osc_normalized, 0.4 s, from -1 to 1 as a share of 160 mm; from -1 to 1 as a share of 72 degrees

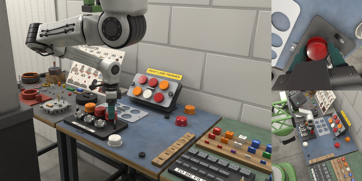R 573 285 69, 0 0 -100, -70 -71 0, 62. Base. Camera -261 -526 613, 73 58 -35, 63 -78 2

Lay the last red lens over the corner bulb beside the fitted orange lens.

[0.015, -0.013, 0.099, 0.000, 0.000, 0.000, -0.32, 0.000, 0.000, 0.000]
